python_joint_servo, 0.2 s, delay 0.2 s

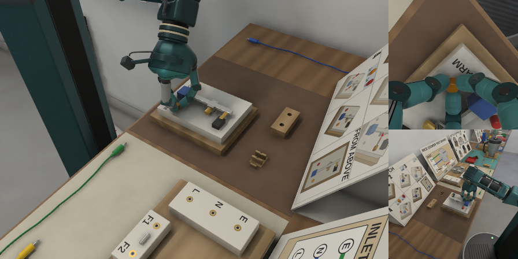R joints 36 -11 112 -37 -85 -114, 249 -206 57, 0 0 -100, 25 97 0, 10, tips 0 -14 153, 11 6 153, -12 7 153. Torso joints 779. Base. Camera 373 -803 586, -10 69 -71, 99 11 -4
arm.servo_j([0.632, -0.195, 1.960, -0.645, -1.487, -1.985])
arm.gripper.move(0.010)
arm.move_thumb(0.000, -0.014, 0.153)
arm.move_index(0.011, 0.006, 0.153)
arm.move_middle(-0.012, 0.007, 0.153)
torso.move(0.779)
base.move(0.000, 0.000, 0.000)

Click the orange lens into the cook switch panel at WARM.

arm.servo_j([0.634, -0.194, 1.958, -0.643, -1.484, -1.986])
arm.gripper.move(0.022)
arm.move_thumb(0.000, -0.020, 0.152)
arm.move_index(0.018, 0.011, 0.152)
arm.move_middle(-0.018, 0.011, 0.152)
